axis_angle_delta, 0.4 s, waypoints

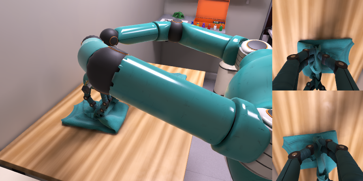R 598 -113 80, 1 0 -100, -100 -4 -1, 1, tips 0 -7 145, 12 10 147, -12 13 145. L 588 17 91, 0 0 -100, 100 3 0, 3, tips 0 8 145, 12 -11 147, -12 -14 146. Base. Camera 213 616 572, 30 -81 -50, -93 -36 2

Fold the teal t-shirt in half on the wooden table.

right position: 0.3 0.1 -0.1; rotation: 0.14 -0.97 0.18 0.2; gripper: 0.0; thumb: 0.0 1.8 -1.0; index: 0.0 -1.5 -0.6; middle: 0.0 -1.1 -0.4
left position: 0.3 0.0 0.0; rotation: -0.04 -0.99 0.12 0.2; gripper: 0.0; thumb: 0.0 -2.0 -1.1; index: 0.0 1.6 -0.8; middle: 0.0 1.6 -0.7
base: 0.0 0.0 0.0
